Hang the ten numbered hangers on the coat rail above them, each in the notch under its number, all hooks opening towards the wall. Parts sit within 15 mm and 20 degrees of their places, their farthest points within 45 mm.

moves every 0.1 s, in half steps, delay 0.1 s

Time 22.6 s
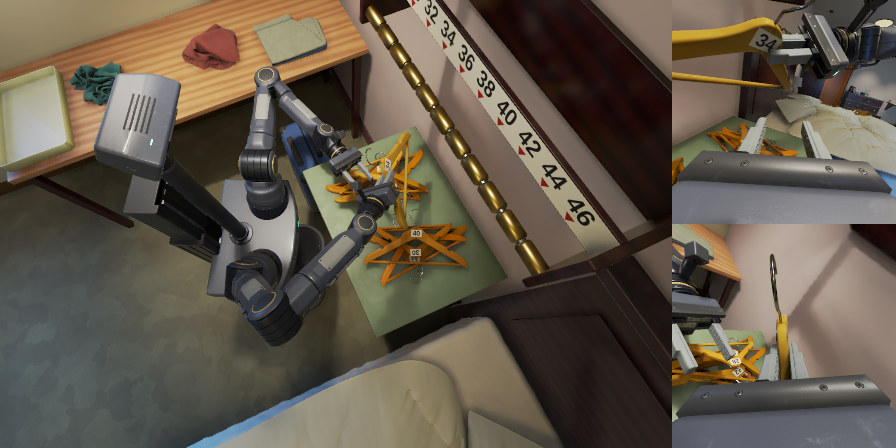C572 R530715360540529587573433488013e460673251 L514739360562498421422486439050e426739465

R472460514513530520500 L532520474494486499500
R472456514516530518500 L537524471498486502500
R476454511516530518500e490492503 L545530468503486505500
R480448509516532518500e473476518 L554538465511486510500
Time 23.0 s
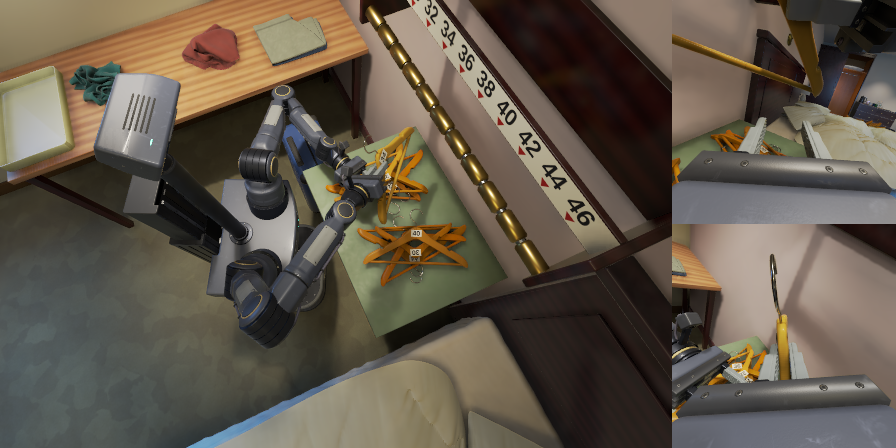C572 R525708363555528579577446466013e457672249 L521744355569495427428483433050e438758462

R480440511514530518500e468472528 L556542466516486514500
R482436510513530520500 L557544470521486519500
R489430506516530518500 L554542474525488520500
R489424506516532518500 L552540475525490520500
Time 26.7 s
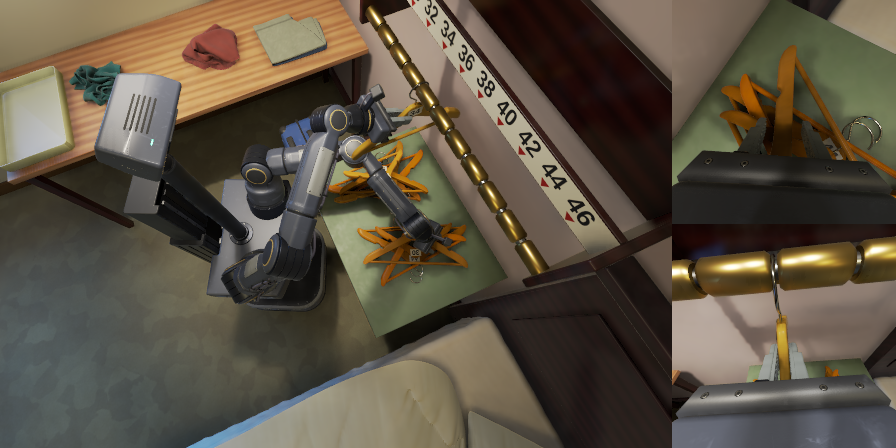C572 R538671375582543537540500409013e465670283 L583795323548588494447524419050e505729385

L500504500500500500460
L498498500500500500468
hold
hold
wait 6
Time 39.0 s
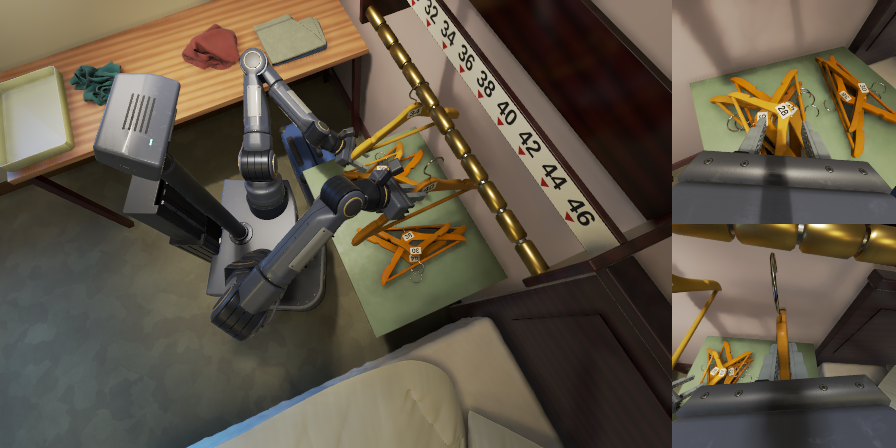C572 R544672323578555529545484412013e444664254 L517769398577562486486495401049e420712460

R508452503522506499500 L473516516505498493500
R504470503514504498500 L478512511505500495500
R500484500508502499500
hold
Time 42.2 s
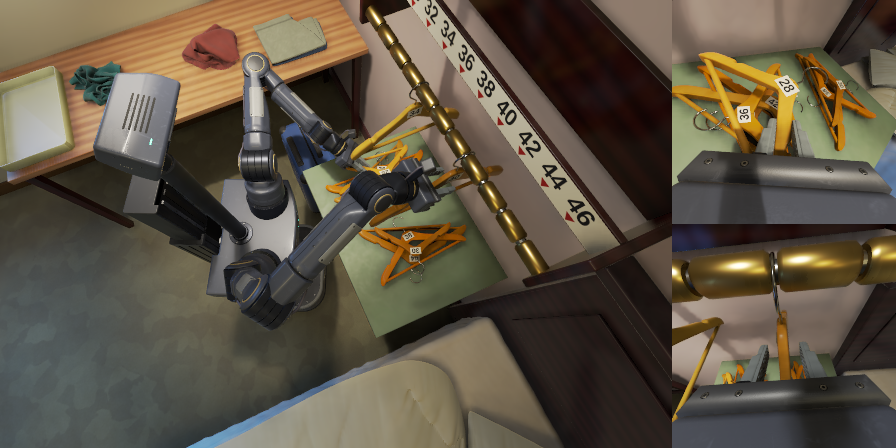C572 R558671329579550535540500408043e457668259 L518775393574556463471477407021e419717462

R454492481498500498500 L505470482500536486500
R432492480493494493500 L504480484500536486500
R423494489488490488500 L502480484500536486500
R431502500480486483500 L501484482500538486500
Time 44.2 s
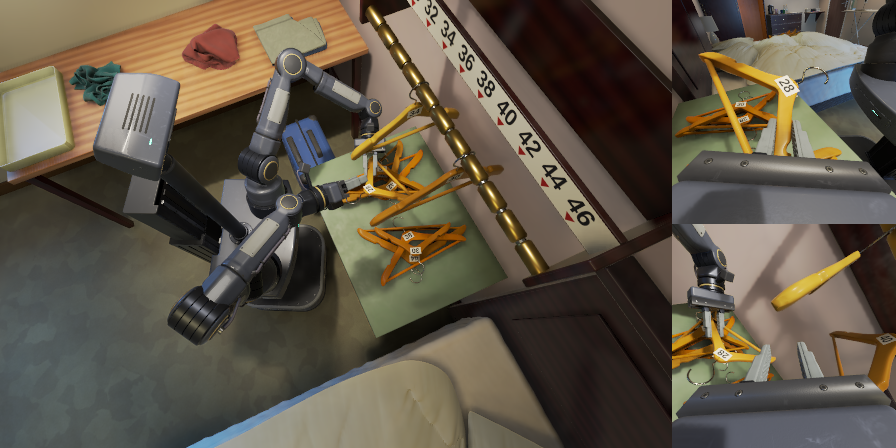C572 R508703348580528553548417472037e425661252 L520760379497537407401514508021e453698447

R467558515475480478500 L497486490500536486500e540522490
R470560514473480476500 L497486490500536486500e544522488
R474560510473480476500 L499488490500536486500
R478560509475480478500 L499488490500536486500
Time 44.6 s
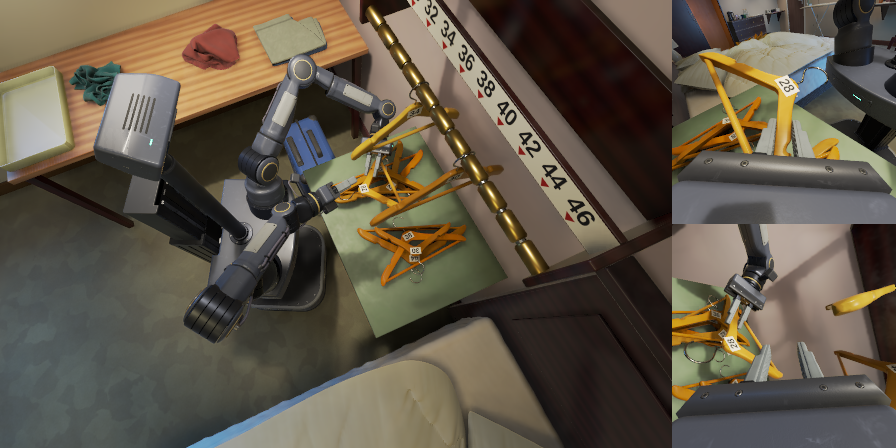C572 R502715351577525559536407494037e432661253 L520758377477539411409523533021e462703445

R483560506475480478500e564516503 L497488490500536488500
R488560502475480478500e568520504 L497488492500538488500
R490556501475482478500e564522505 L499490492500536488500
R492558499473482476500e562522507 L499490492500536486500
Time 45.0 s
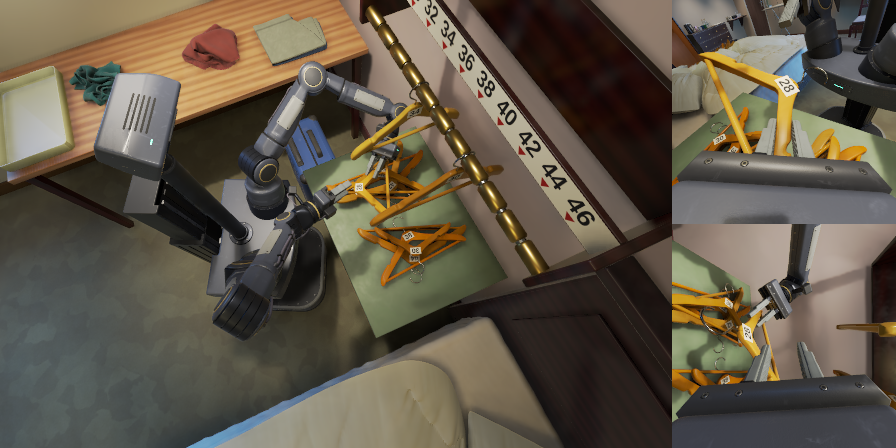C572 R499728352572525565520403515037e444664254 L520756376458542420423531556021e470707441

R494558497473480476500e562526507 L499490494500534488500
R497556495477480478500e558526506 L499490494500532488500
R499552496479482481500e552526506 L499490494501530490500
R498542498482486485500e540522506 L499492494501524490500
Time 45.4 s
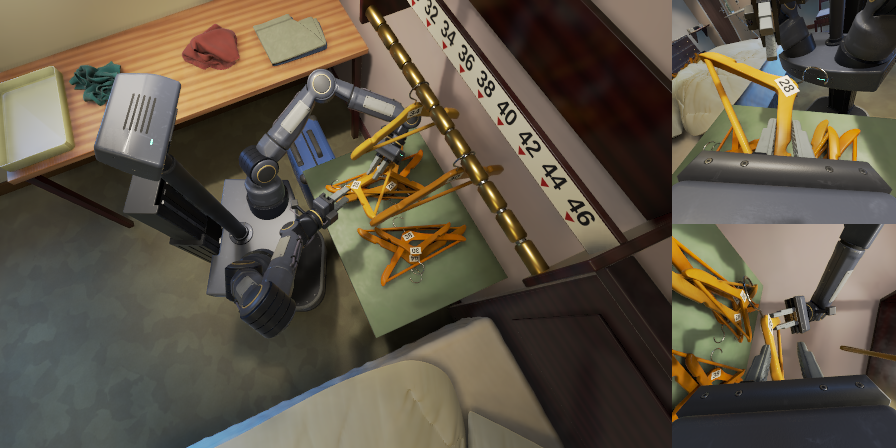C572 R499740352567526570501406534037e457669255 L520754375444547431442537572021e478709436

R496528497487492490500e528516504 L499494496499516494500
R496514497493496495500 L498494498499510496500
hold
L498498500
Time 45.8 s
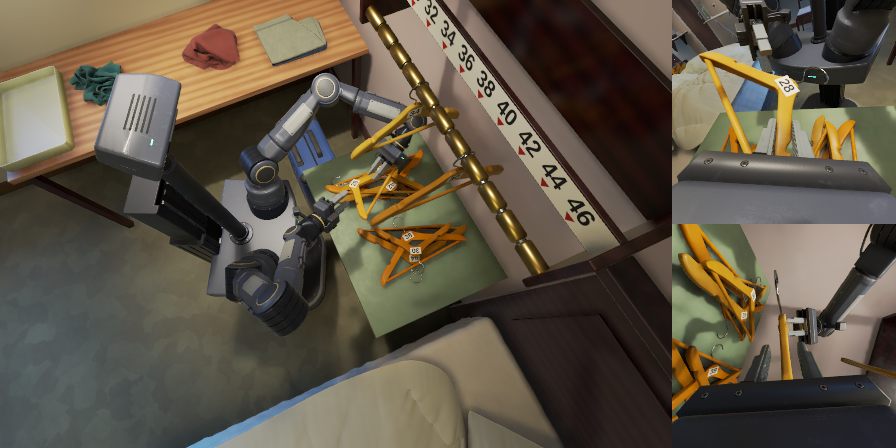C572 R499745352564527571493409541037e463672256 L520753374439549438451539578021e482710432

hold
hold
hold
R511504510498500498500
R525510524
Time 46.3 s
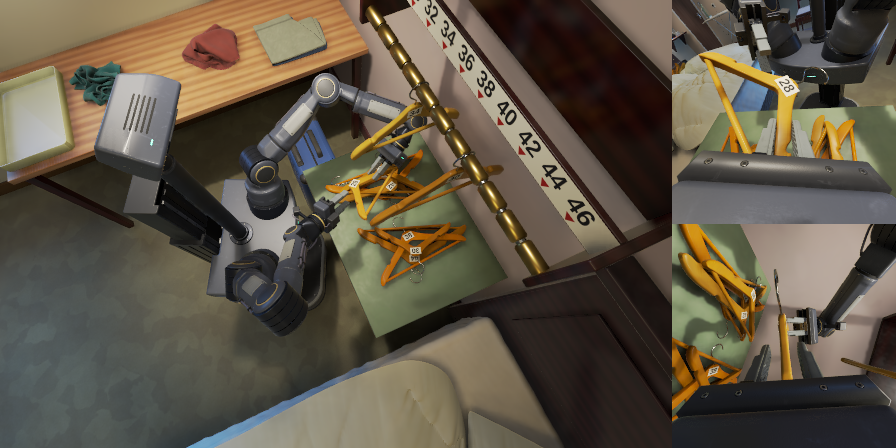C572 R499745352565528571494409541037e463672256 L520753374439549438451538578021e482710432

R532512533498500498500
R531512535500500498462
R526510528
R521508523
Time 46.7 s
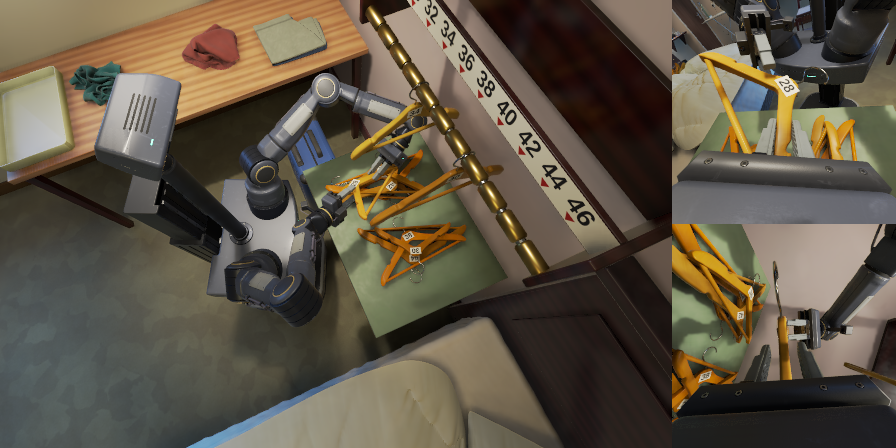C572 R506748359565527571492409542037e470676261 L520753374439549438451538578021e482710432

R510504512
hold
R498498500
hold
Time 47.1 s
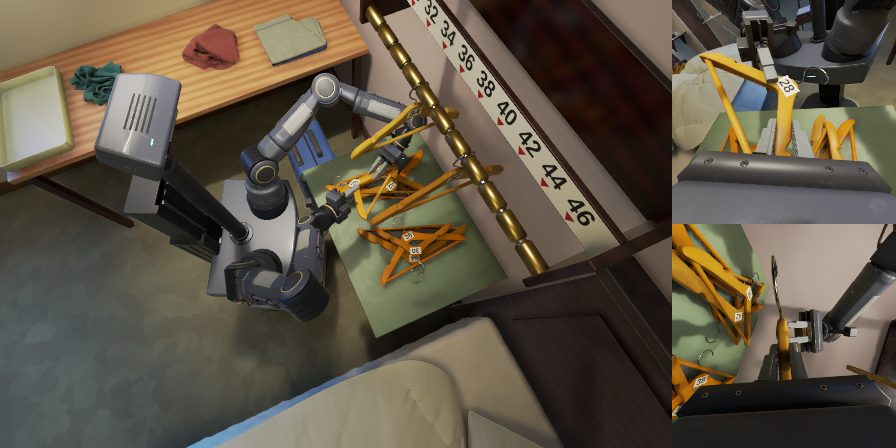C572 R508749361565527571492409542014e474679263 L520753374439549438451538578021e482710432

hold
hold
hold
L498498498500500500529
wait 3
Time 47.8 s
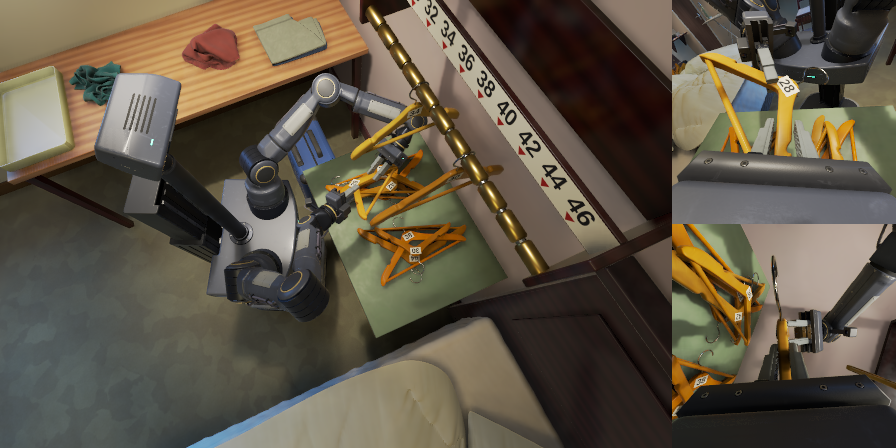C572 R508749361565527571492409542014e474678263 L520753374439549438451539578035e482710432

hold
hold
L501490506
L507470519
L507454533502494502500
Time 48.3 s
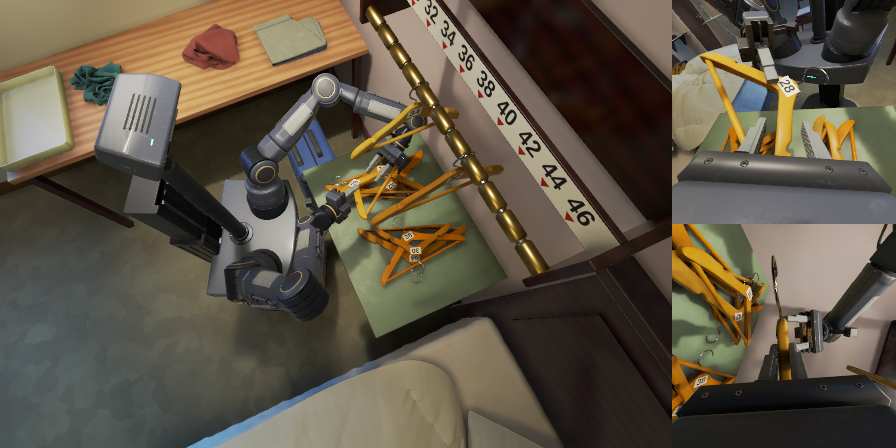C572 R508749361565527571492409542014e474678263 L520753375439549438451539578050e482710432

L504450545501484504500
R498494498504500503500 L495462546501472506500
R498486500509504505500 L484482538501464508500
R500474500517508511500 L480496527503462508500
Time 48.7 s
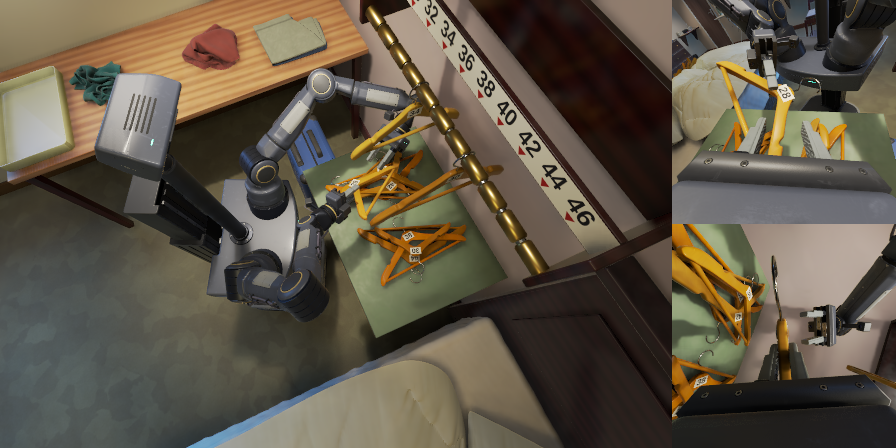C572 R508749361565527571493409541014e474678263 L522744383445548432442537573050e477706434

R500464500524512514500 L478502525503460508500
R502460500528512516500 L482504524501460508500e437478533
R502458502530514518500 L486506524501460510500
R501454504532514519500 L493510523501460510500
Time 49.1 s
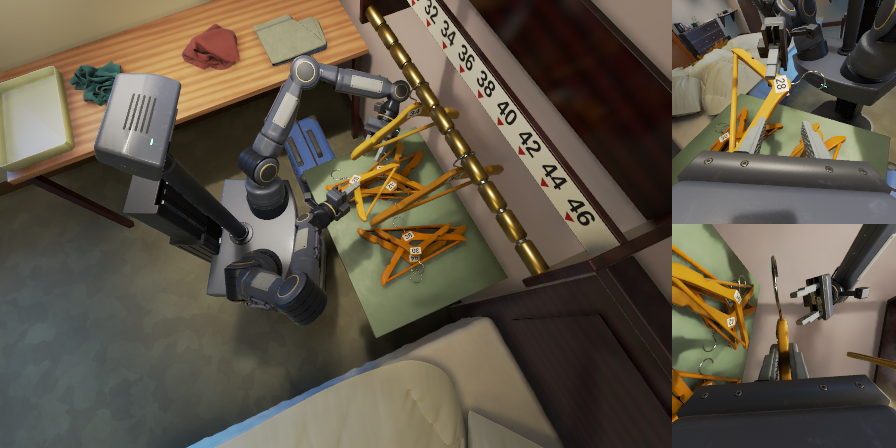C572 R508743361567523570504404527014e472678261 L518744389462546420422532554050e464700442

R501454504532514519500 L499512518503460508500
R501454506532514519500 L504518517503460508500
R498452512532514519500 L508520513501462508500
R495452518530514518500 L512524514501462508500
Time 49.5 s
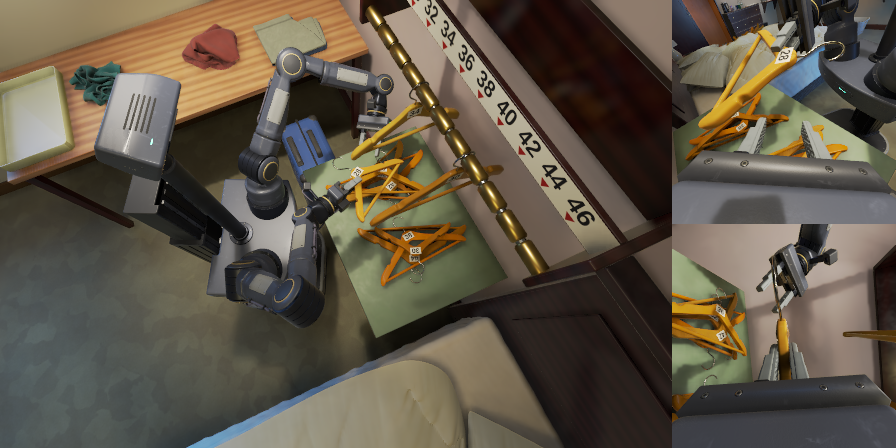C572 R509734363572518568520402504014e471677260 L518747393484545412408525530050e453695445

R495450521530514518500 L514524514503460508500
R494446527532514519500 L514524514503460508500
R491446533532514519500 L514524512501460508500
R490444541532514519500 L512524512501462508500e471488502
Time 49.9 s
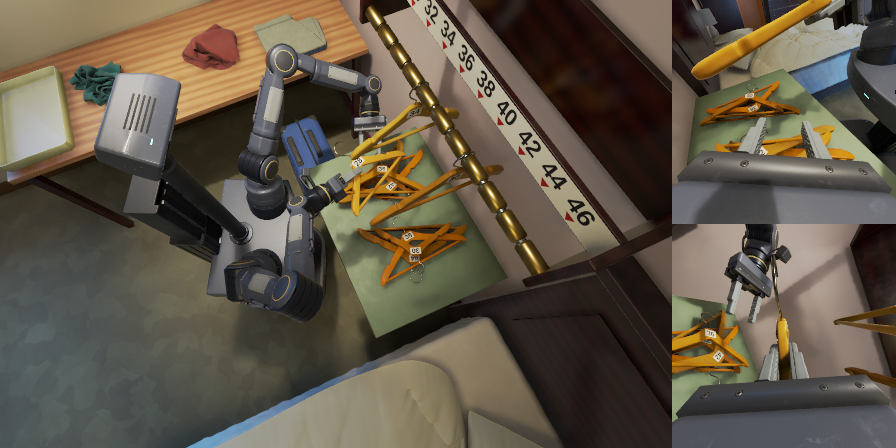C572 R509724367576514563533407481014e471676263 L521753396506546411402519504050e447692445

R487442547532514519500 L510524514503462508500e471488502
R486438553532512519500 L510522516503462508500
R486438557530512518500 L508522513501464508500
R485434562532514519500 L508522513501464508500
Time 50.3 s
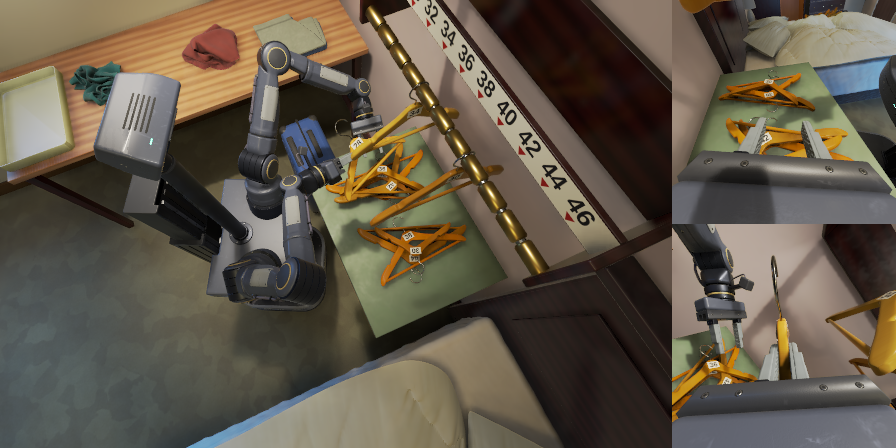C572 R507712377580511559542420458014e473676272 L524758399526548416404513477050e441689445

R483434564532514519500 L506522513501464508500
R483434562532514519500 L506520515503464508500
R487436559530512518500e504510569 L504520515503466508500
R489434559530512518500e500512571 L506520515503466507500
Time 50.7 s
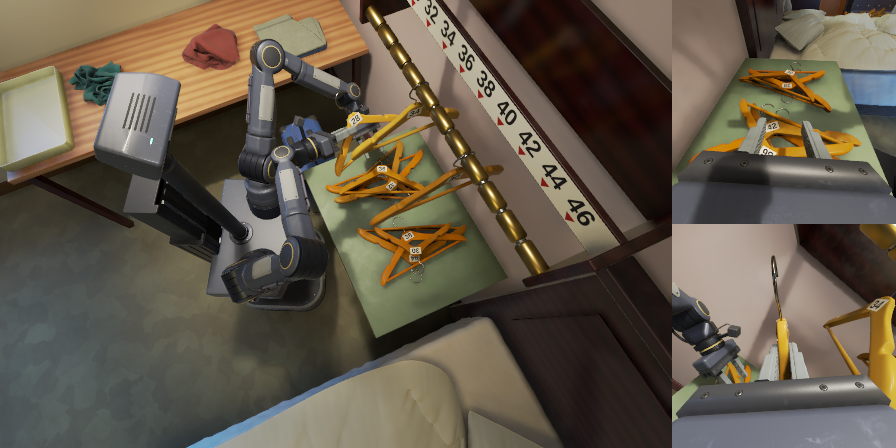C572 R504699390584511553547437438014e473676285 L525763403544550425412508453050e437686444

R491434559531514521500 L504522515501466506500
R494432556532514519500 L504522515501466508500
R499432550532512519500 L504520515501466508500
R502432545530512518500 L504520515503466508500
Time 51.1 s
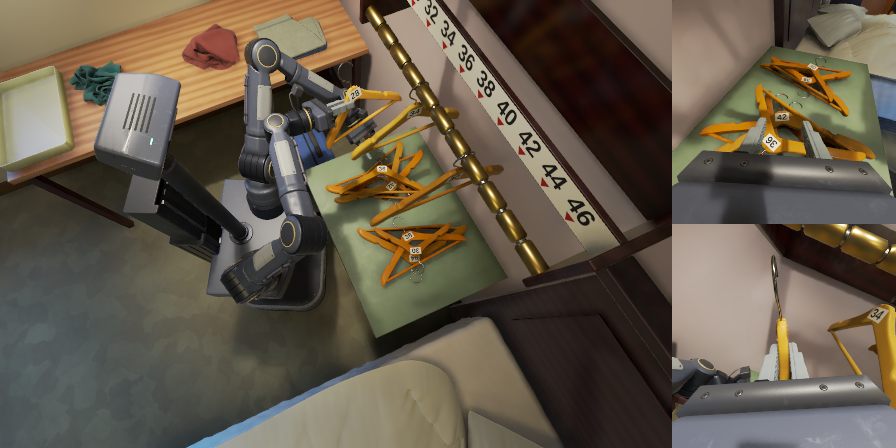C572 R503686403587513547548460422014e472678300 L527768406557554438425503434050e434684443

R504430543529512522500 L502520514503466508500
R505428537529512522500 L500518514501470506500
R508428527527512522500 L501514510501478504500
R510436516521510519500 L499508506502486502500
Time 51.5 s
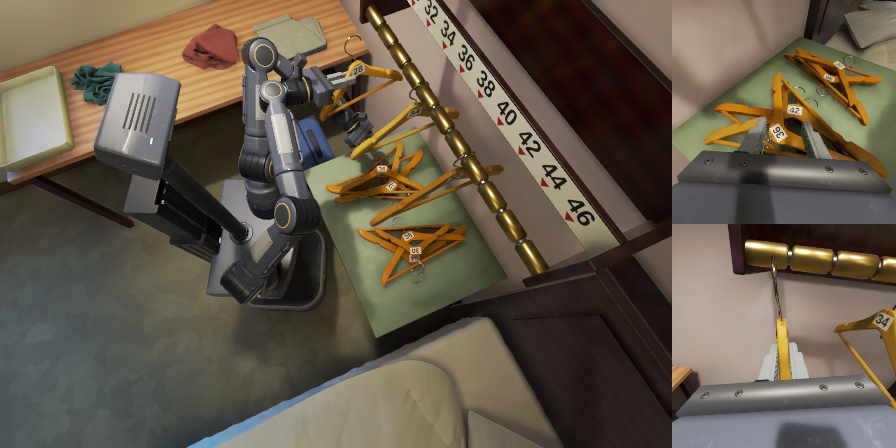C572 R504673412589518542545484412014e467679313 L528772409567558453442501418050e432683442

R509452507514508516500
R506468501509504509500 L498498498500498500500
hold
R499494496
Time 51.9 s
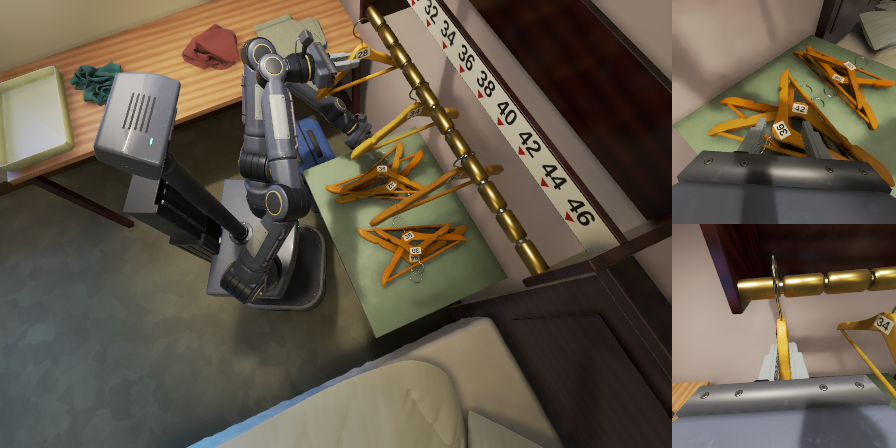C572 R506663415589525539540499409014e462680321 L528773410569559458448500415050e432684443

hold
hold
R514496504 L516510488503500507500
R529494510500502500500 L534524477504500515500
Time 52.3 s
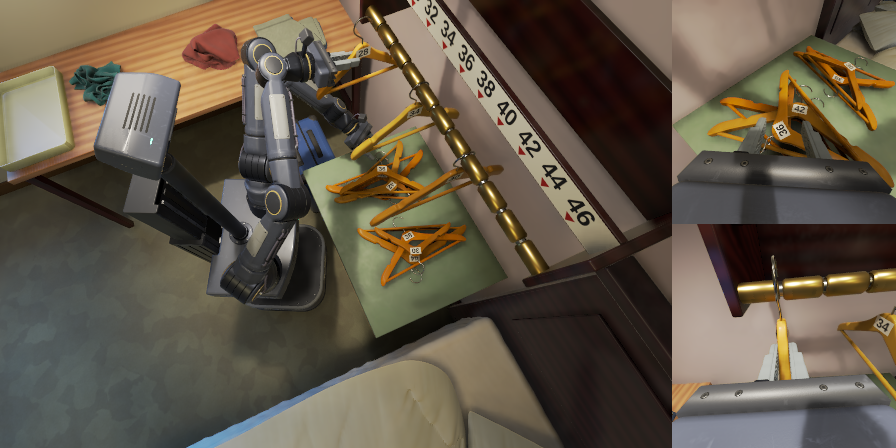C572 R506663415589524539541500409014e462680321 L528773410569559458448500415050e432684443

R536500513 L554534465505500521500
R531504513 L558538462507500523500
R527510510 L563540459508500525500
R523512507 L563542459510500526500
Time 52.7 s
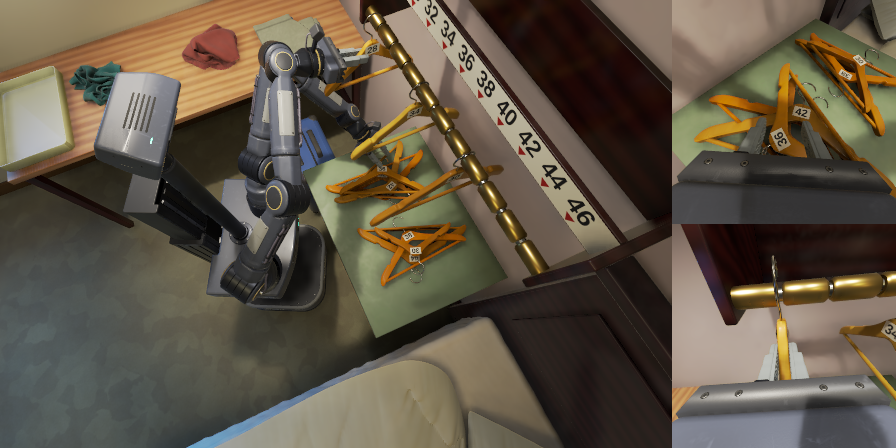C572 R513663418589525538540500408014e461682325 L538780405561569460448496415050e448683437

R517516507 L556540462509500522500
R514518504 L543538468506500515500
R506518503 L527536480503500508500
R502516500 L514536486501500504460
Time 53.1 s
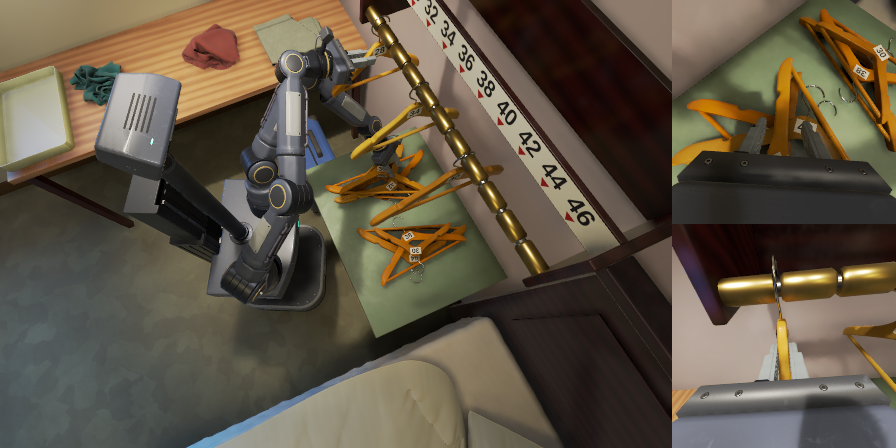C572 R518666420589525538540500408014e463685326 L549789397549579464449493414050e468684424

R498516500 L507534491502498502460
R498516498 L505532493502498500460
R498510498 L505520495500500500460
L501506496500500500468
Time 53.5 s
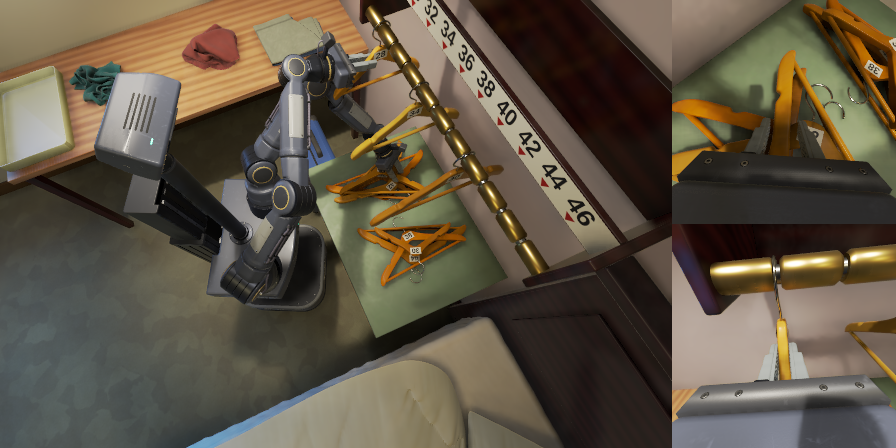C572 R518670420589524538540500408014e464685325 L552796395548581465449492414031e474689423

hold
hold
hold
Le496510516
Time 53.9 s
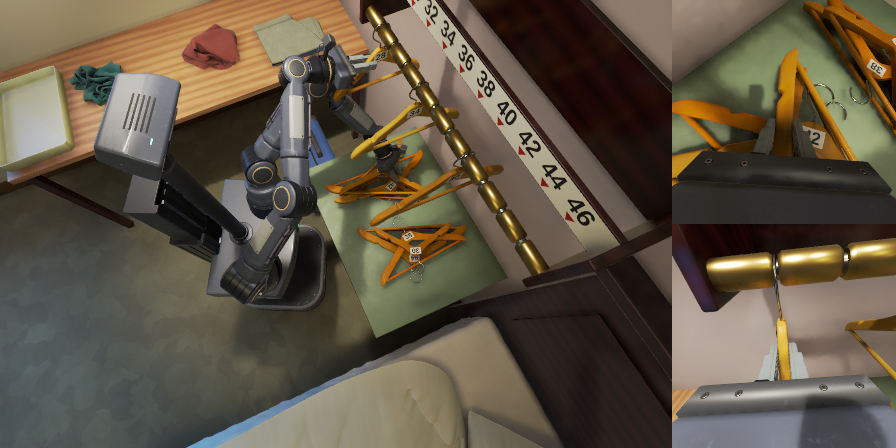C572 R518671420589524538540500408014e465685325 L552797395548581465449492414025e474690423

Le492516527
hold
Le492516525
Le492518529
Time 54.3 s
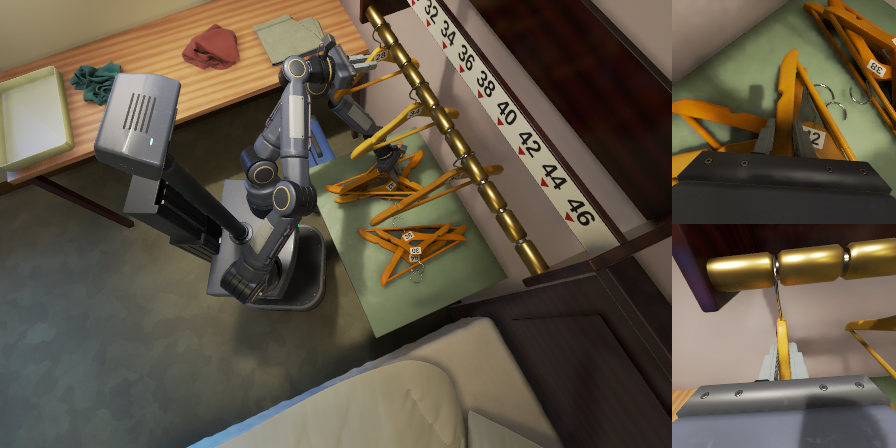C572 R518671420589524538540500408014e465685325 L552797395548581465449492414025e473691426

hold
Le492518525
hold
hold
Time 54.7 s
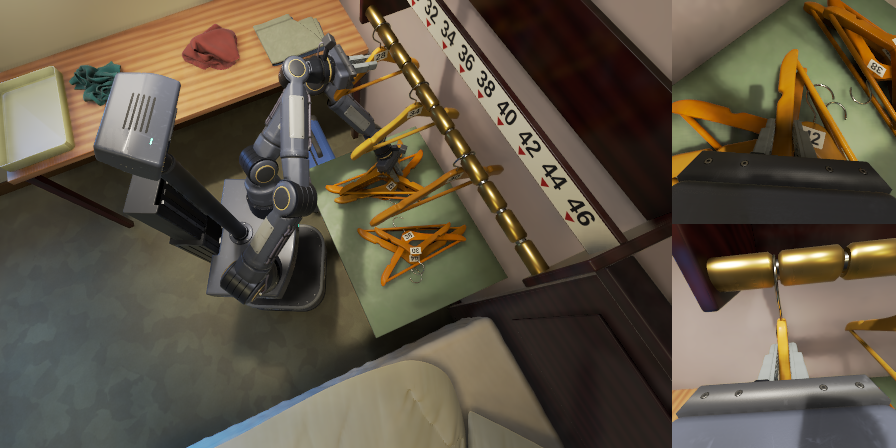C572 R518671420589524538540500408014e465685325 L552797395548581465449493414025e471694431

hold
R496498497500500500530 L496478497498500500500
L492452497496498499500
R496500497 L491424495494496499500
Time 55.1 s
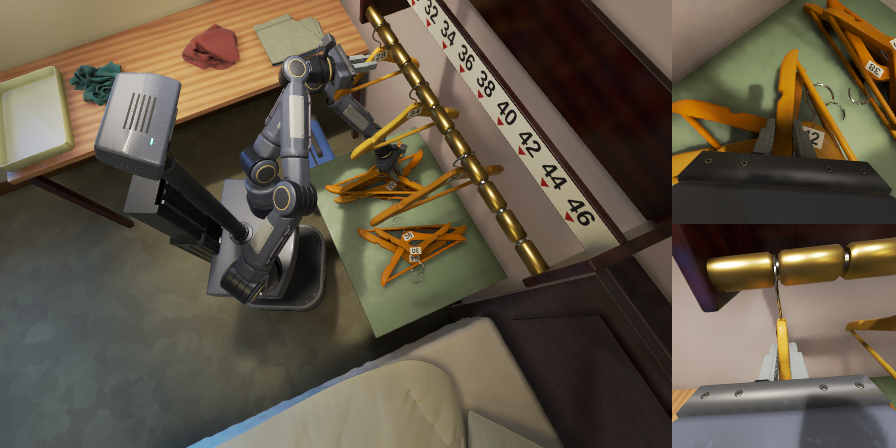C572 R518671420589524538540500408014e465685325 L552795395548580464450492414025e470694432

L489414494492494501500
R499498496 L489414492484488500500
R495496493 L487424492476482499500
R478494487 L487446492472480500500
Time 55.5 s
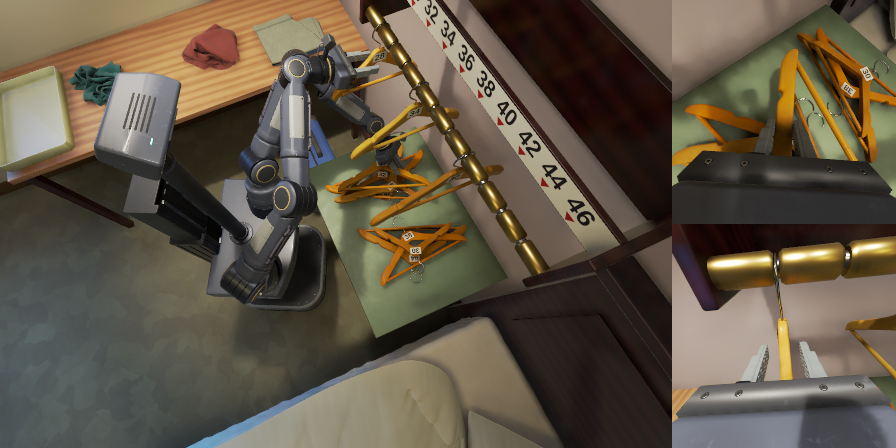C572 R518671420589524538540500408044e465685325 L550778394551577461456484412025e462685430

R455492477498500500500 L489462494470478500500
R430490466490498497500 L489470492470478500500
R417490458483498491500e492474469 L489472494470478498500e466520538
R422492454474498486500 L489472492468478499500e466524540
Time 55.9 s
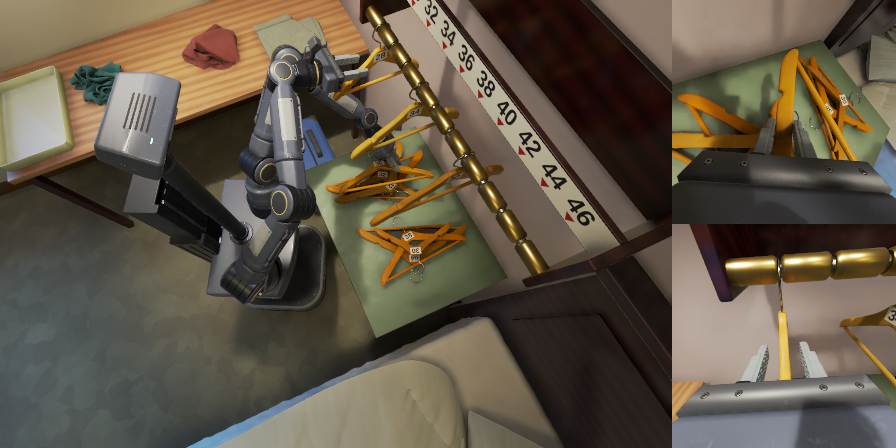C572 R508670416589525538541496409044e464682321 L548771393558568454470466411025e454684435

R433494458468498483500 L489474494468476499500
R443498461464496483500 L489474494468476499500
R445500462464496483500 L489474494470478500500
R455508461464498483500 L488472496470478498500
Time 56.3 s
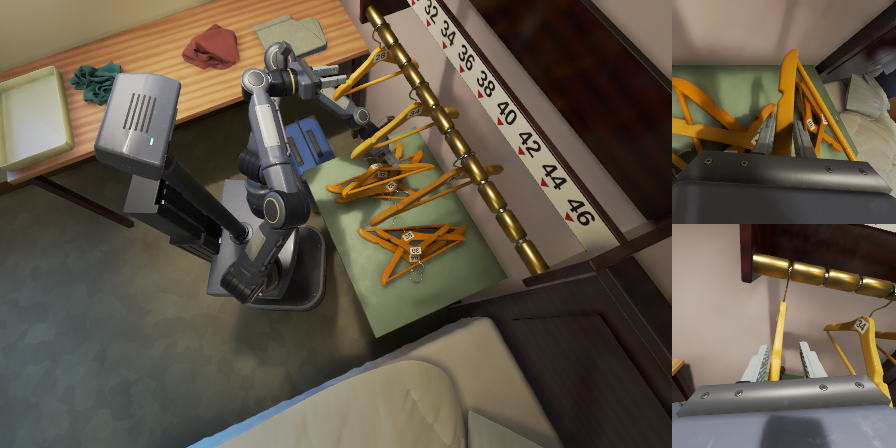C572 R495669408591522535541471413044e462677315 L546766392566557451484447417025e447688442

R461514460464498483500 L490472497468476497500
R473522462464496483500 L488474496468476499500
R481528463464496483494 L489472494468478499500
R491536462464496483500 L489472494470478500500
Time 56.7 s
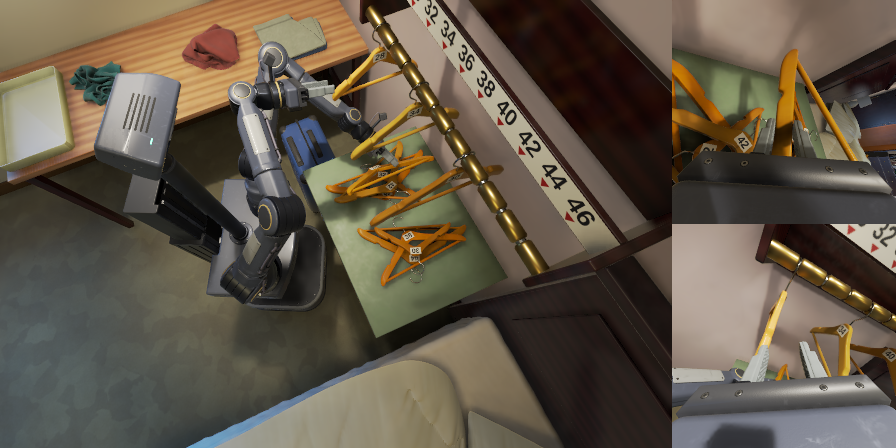C572 R488673400593519532537445425044e460673309 L544761392575545452497430429025e440696450

R497540463466498483500 L490472499470478498500
R503546462464498483500 L490474499470478498500
R507550465464498483500 L490476499472480498500
R511552465464496483500 L490482497478486499500
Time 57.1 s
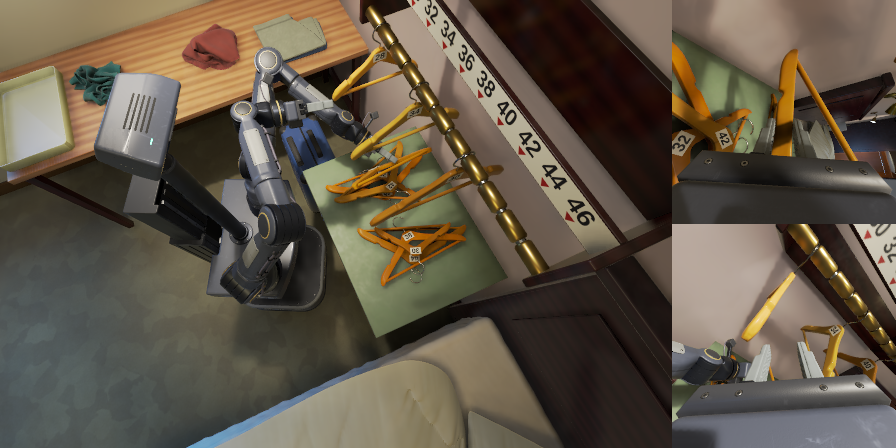C572 R488681393594515530530424443038e461671303 L542756392583535456506416446025e433709458

R511552463466496483500e513500478 L492486497484490500500
R511550463466496483500e513500480 L496490497492494499500
R511554465464496483500e509500483
R511554465464496481500e504500484
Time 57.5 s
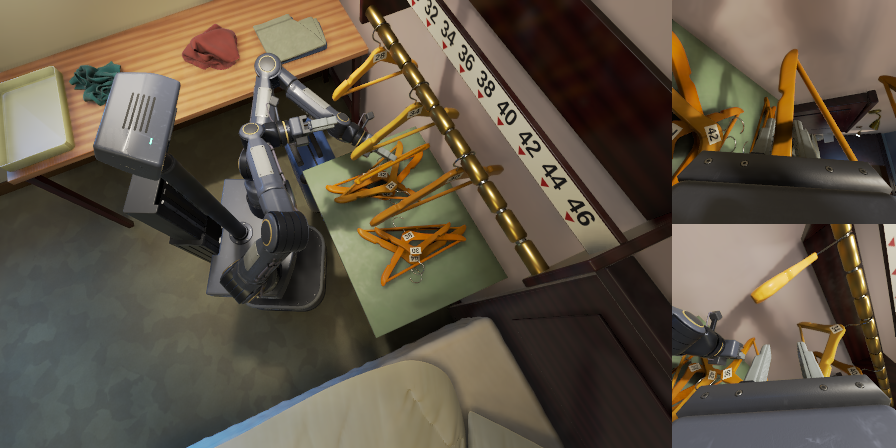C572 R491692386595511530521409465038e463670298 L542753392586530458509411454025e430718462

R509552465466498481500e504500486
R511550465466498483500e506502489 L496498497
R511552465464498483500
R513552468464496483500
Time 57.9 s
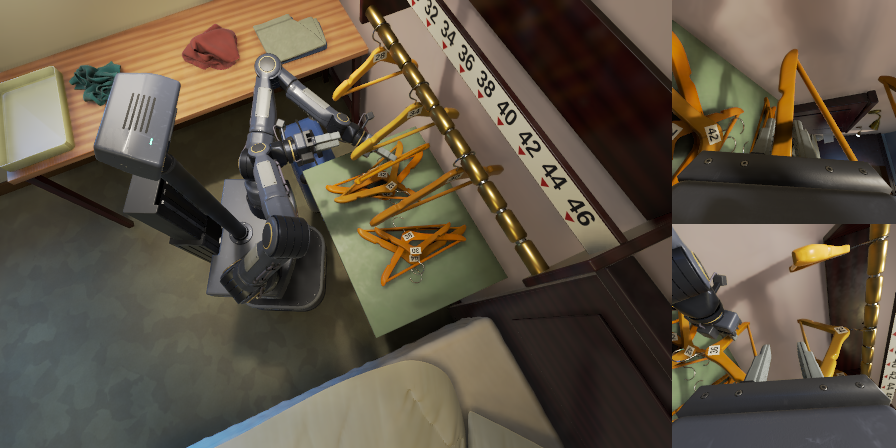C572 R494703380595506530509401489038e464670295 L542753392586530458509412454025e430719462

R512552471464496483500
R514552476464496483500
R513552480466496483500
R513552482466496483500
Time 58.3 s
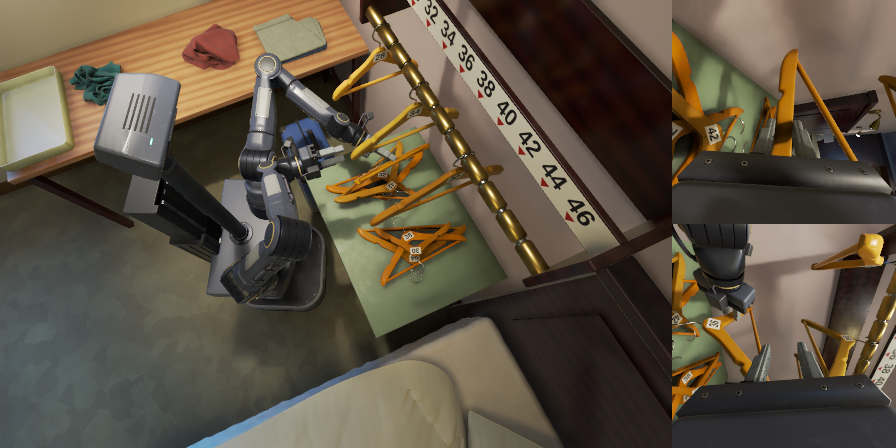C572 R497714374595501532496401515038e465671294 L541753392586530458509412454025e430719462

R514552484466498483500
R516552488464498483500
R518552490464496483500
R517550492466496483500
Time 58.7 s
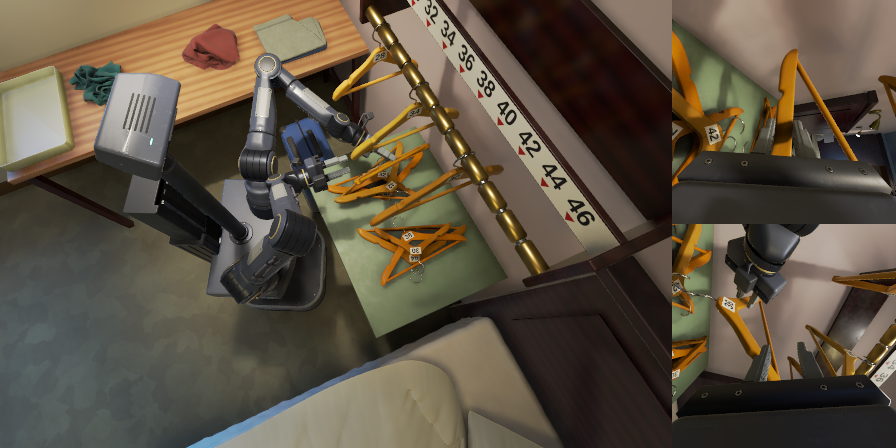C572 R500726372594498534484409539038e467673298 L542753392586530458509412454025e430719462

R519550497466496481500
R518552501466496481500
R518552503466496483500
R520552503464496483500
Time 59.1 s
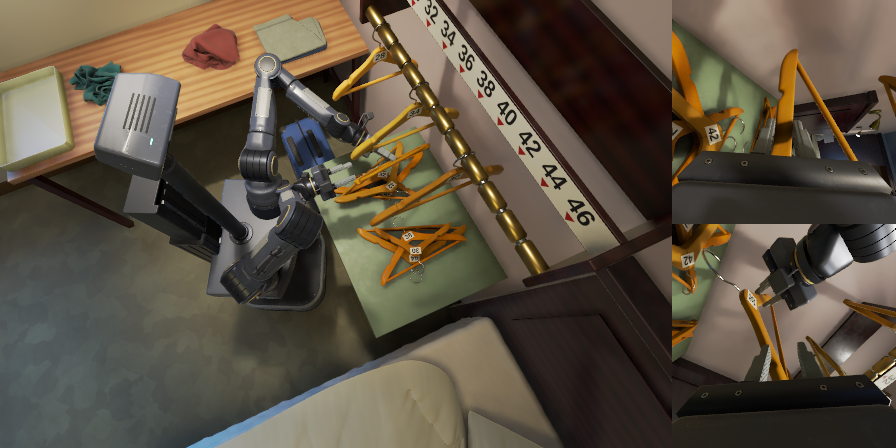C572 R505736372592494538471424559038e470678304 L542753392586530458509412454025e430719462

R521552505464496483500
R520550505466496483500
R518544505470498486500
R514534502475498488500
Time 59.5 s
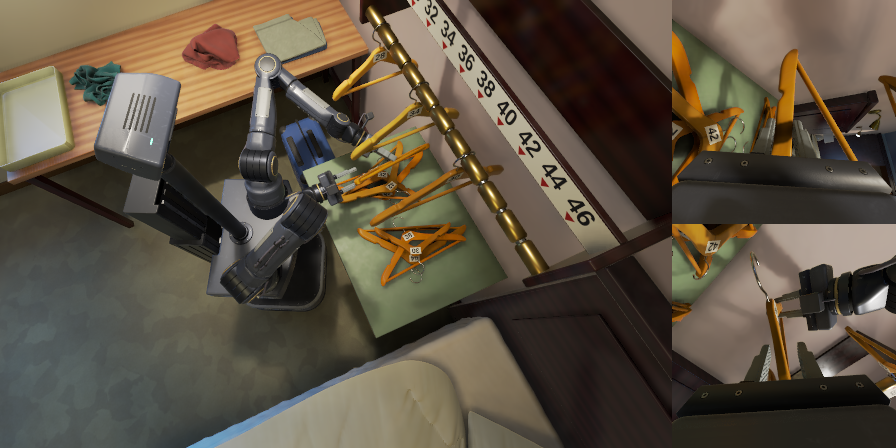C572 R509747373590493542461445574038e472683311 L542753392586530458509412454025e430719462

R508524501483498491500
R504512501
hold
R498498498500500500500
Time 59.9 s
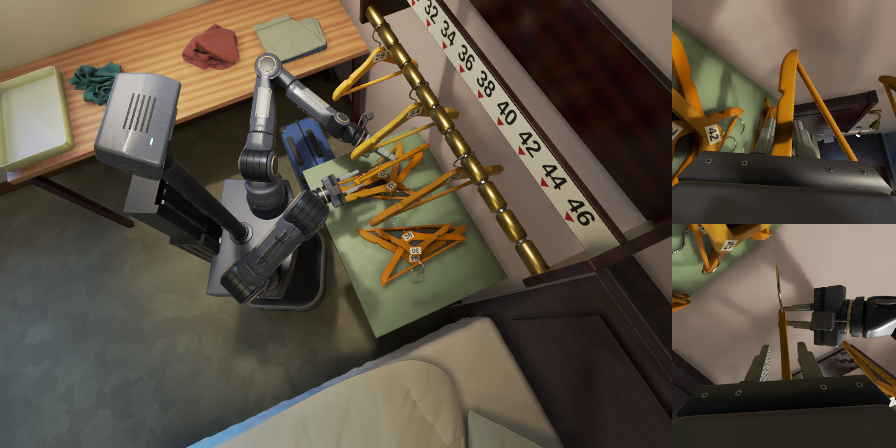C572 R511752374590493544458455579038e473686315 L542753392586530458509412454025e430719462

hold
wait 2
R513498508
R530498516500502500500
R541498522
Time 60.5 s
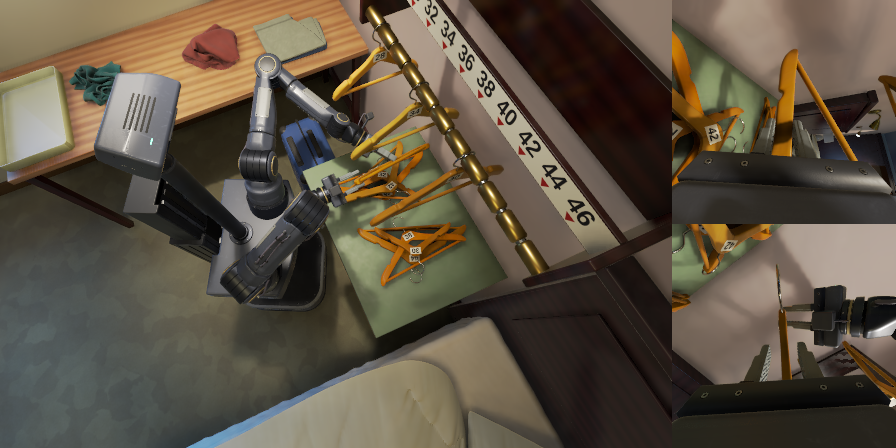C572 R512752374590493544458456579038e473686315 L541753392586530458509412454025e430719462

R540496520500502500462
R536496517
R529496512
R517498507
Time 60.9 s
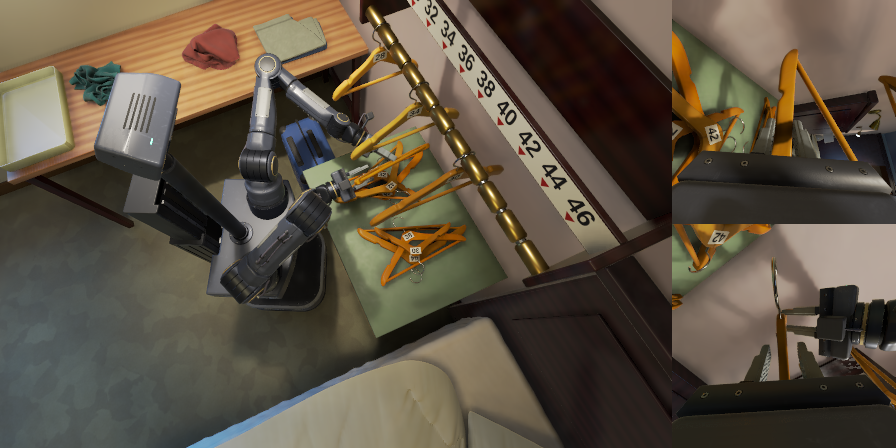C572 R521751379590493542459456580038e475688315 L542753392586530458509412454025e430719462

hold
hold
hold
hold
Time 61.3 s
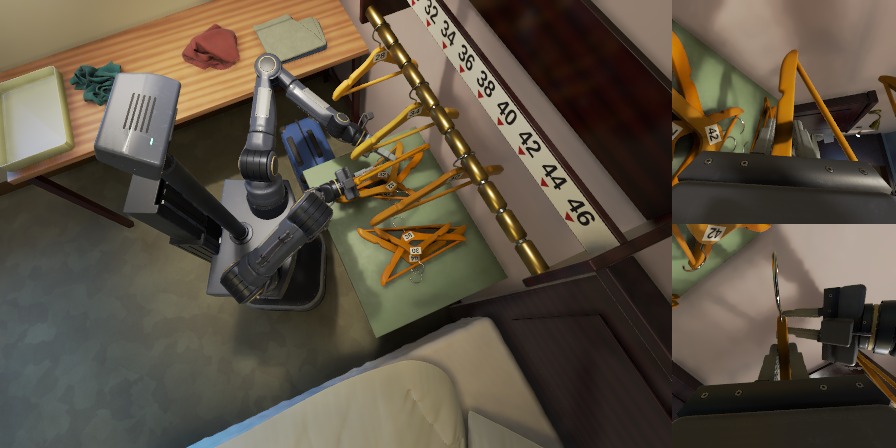C572 R523751380590493542459456580014e475688315 L541753392586530458509412454025e430719462

hold
L498498498500500500525
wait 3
R498496498
hold
